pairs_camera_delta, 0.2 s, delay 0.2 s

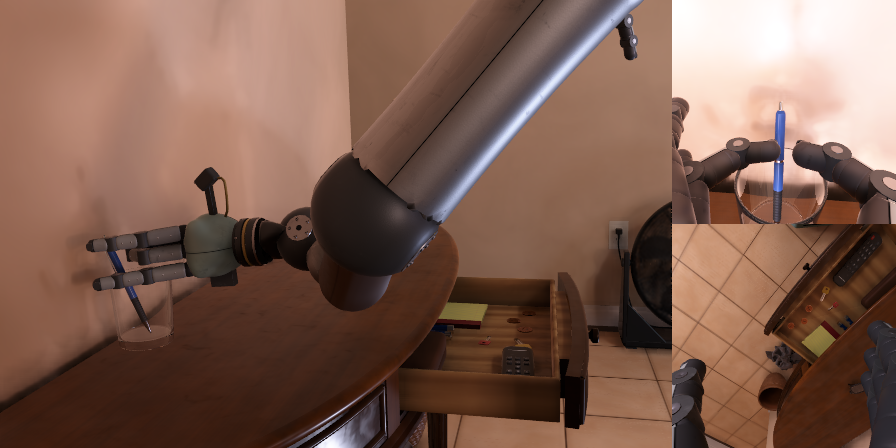R 404 -268 1113, 5 98 19, -87 14 -47, 126, tips 0 -75 145, 23 74 147, 0 74 147, -23 74 147. L -257 32 929, -96 6 27, 26 -20 95, 8, tips 0 15 129, 23 -81 144, 0 -10 130, -23 -85 142. Camera 1043, -5 -98 -19

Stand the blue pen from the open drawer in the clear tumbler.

R: rotation rx=+0.0 ry=+0.0 rz=+0.1 | L: position x=+5 y=-39 z=-9 grip=+28 thumb thumb_x=+0 thumb_y=+13 thumb_z=+0 index index_x=+0 index_y=-21 index_z=-13 middle middle_x=+0 middle_y=-15 middle_z=+0 ring ring_x=+0 ring_y=-16 ring_z=-12
